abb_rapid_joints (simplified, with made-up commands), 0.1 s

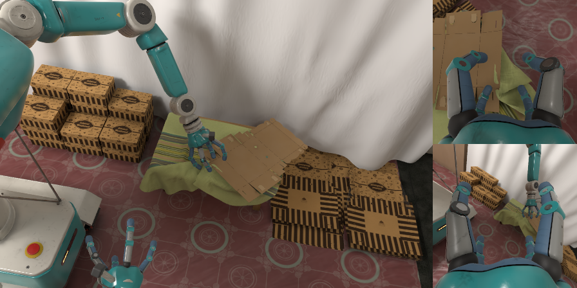R joints 43 23 -10 90 105 -88 32, 457 -71 446, -31 94 -15, 90 25 -35, 126, tips 0 -73 123, 72 0 123, 0 72 123, -72 0 123. L joints 77 67 -97 81 164 3 51, 609 332 258, 53 -37 -76, -3 -91 42, 77, tips 0 45 124, 45 0 123, 0 -45 123, -45 0 123. Torso joints 18. Camera 661 -401 1263, -4 63 -78, 99 15 7
T_ROB_R: MoveAbsJ [43.5,23.0,-10.4,89.7,104.7,-88.4,31.8], v10, fine, tool0;
T_ROB_R: g_MoveTo 126.1;
T_ROB_R: Set_thumb [0.0,-72.5,123.2];
T_ROB_R: Set_index [72.4,0.0,123.3];
T_ROB_R: Set_middle [0.0,72.4,123.3];
T_ROB_R: Set_ring [-72.4,0.0,123.3];
T_ROB_L: MoveAbsJ [76.5,66.8,-97.3,81.4,163.8,2.6,51.2], v10, fine, tool0;
T_ROB_L: g_MoveTo 77.1;
T_ROB_L: Set_thumb [0.0,45.5,123.5];
T_ROB_L: Set_index [45.1,0.0,122.8];
T_ROB_L: Set_middle [0.0,-45.0,122.8];
T_ROB_L: Set_ring [-44.9,0.0,123.1];
Set_torso [18.4];

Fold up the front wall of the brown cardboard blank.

T_ROB_L: MoveAbsJ [80.8,66.6,-102.9,78.4,163.7,-4.5,51.0], v300, fine, tool0;
T_ROB_L: g_MoveTo 76.7;
T_ROB_L: Set_index [45.1,0.0,122.9];
T_ROB_L: Set_middle [0.0,-44.9,122.4];
T_ROB_L: Set_ring [-44.8,0.0,123.2];
